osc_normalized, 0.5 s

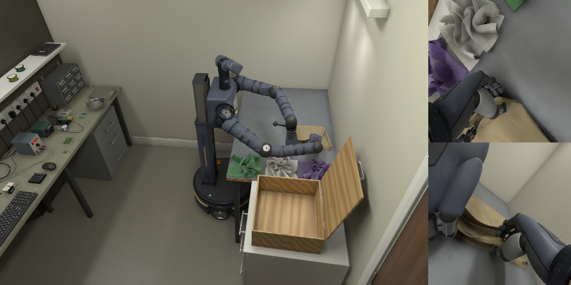R 644 -125 43, 1 44 -90, 5 90 44, 24, tips 15 27 124, 21 66 125, 4 66 126, -13 66 122, -28 69 109. L 506 -129 42, 16 61 -78, 2 79 62, 24, tips 15 -28 124, 21 -66 125, 4 -66 125, -12 -66 121, -28 -68 109. Base. Camera 365 -1787 1517, -17 73 -67, 98 17 -7

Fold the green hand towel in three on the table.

[-0.001, -0.171, 0.101, 0.000, 0.000, 0.000, 0.51, 0.000, 0.000, 0.000, 0.000, 0.000, 0.000, 0.000, 0.000, 0.000, 0.000, 0.000, 0.000, 0.000, 0.000, 0.000, -0.005, -0.164, 0.093, 0.000, 0.000, 0.000, 0.53, 0.003, -0.001, 0.005, 0.000, 0.004, 0.004, 0.001, 0.010, 0.003, 0.003, -0.005, -0.003, 0.000, 0.000, 0.000, 0.000, 0.000, 0.000]
